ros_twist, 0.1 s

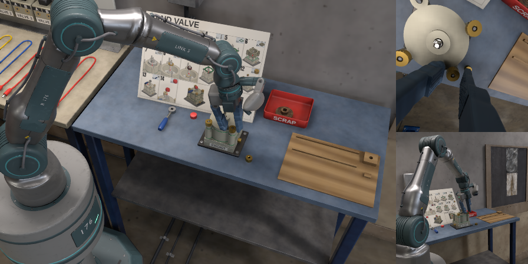R 529 335 120, 20 3 -98, 97 12 20, 29. Base. Camera 730 -508 1055, -24 62 -75, 94 35 -1

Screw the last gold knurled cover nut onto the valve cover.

twist: {linear: {x: 0.003, y: 0.009, z: 0.068}, angular: {x: 0.00, y: 0.01, z: 1.17}}
gripper: {position: 0.029}
cmd_vel: {linear: {x: 0.000, y: 0.000}, angular: {z: 0.00}}
